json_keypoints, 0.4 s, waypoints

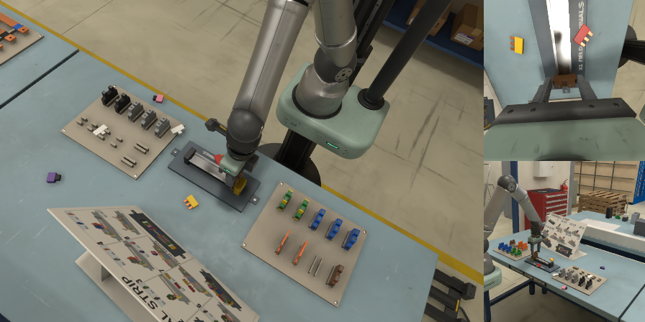R 430 -71 73, 0 1 -100, -100 0 0, 51. Base. Camera 816 75 840, -48 -17 -86, -51 85 12
{"arm": {"points": [430.1, -71.8, 193.0, 465.4, -71.1, 73.0, 394.6, -71.0, 73.0]}, "base": [0.0, 0.0, 0.000]}

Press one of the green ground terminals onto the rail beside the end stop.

{"arm": {"points": [430.6, -70.8, 201.0, 467.9, -71.2, 80.8, 392.2, -70.9, 81.2]}}
